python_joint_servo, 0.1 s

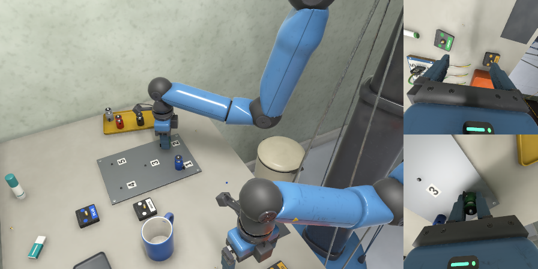R joints 62 3 98 0 -101 168, 253 -545 26, 0 0 -100, -77 -64 0, 27. L joints -36 20 94 0 -114 107, 457 -60 133, 0 0 -100, -95 32 0, 94. Torso joints 702. Base. Camera 779 92 834, -54 -49 -69, -67 75 0
right.servo_j([1.089, 0.046, 1.717, 0.002, -1.765, 2.935])
right.gripper.move(0.027)
left.servo_j([-0.629, 0.356, 1.640, 0.003, -1.991, 1.871])
left.gripper.move(0.094)
torso.move(0.702)
base.move(0.000, 0.000, 0.000)

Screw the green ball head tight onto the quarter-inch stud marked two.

right.servo_j([1.092, 0.045, 1.718, 0.001, -1.766, 2.933])
right.gripper.move(0.058)
